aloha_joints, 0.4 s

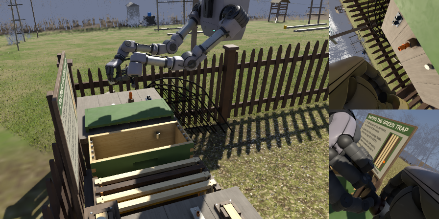R joints 44 -11 58 34 -59 -44, 718 -22 245, 20 33 -92, 67 64 38, 26, tips 16 24 125, 22 65 125, 5 65 125, -12 43 56, -28 41 51. L joints 43 -8 59 56 -82 -158, 686 3 253, 73 -57 -38, 67 71 22, 14, tips 12 -32 124, 22 -59 125, 5 -62 125, -11 -40 61, -27 -37 55. Torso joints 606. Base. Camera 854 1430 783, -27 -84 -47, -95 31 -1
[0.749, -0.133, 1.038, 0.969, -1.430, -2.765, 0.15, 0.012, -0.032, 0.124, 0.022, -0.059, 0.125, 0.005, -0.062, 0.125, -0.011, -0.040, 0.061, -0.027, -0.037, 0.055, 0.775, -0.198, 1.004, 0.596, -1.035, -0.766, 0.27, 0.016, 0.024, 0.125, 0.022, 0.065, 0.125, 0.005, 0.065, 0.125, -0.012, 0.043, 0.056, -0.028, 0.041, 0.051, 0.606, 0.000, 0.000, 0.000]

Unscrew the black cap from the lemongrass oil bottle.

[0.654, -0.046, 1.000, 1.498, -1.172, -2.387, 0.00, 0.021, -0.069, 0.107, 0.021, -0.043, 0.118, 0.005, -0.043, 0.116, -0.011, -0.041, 0.057, -0.027, -0.038, 0.053, 0.606, -0.166, 1.165, 0.854, -0.808, -0.862, 0.11, 0.020, 0.063, 0.109, 0.020, 0.043, 0.117, 0.005, 0.047, 0.117, -0.012, 0.042, 0.056, -0.028, 0.041, 0.051, 0.606, 0.000, 0.000, 0.000]
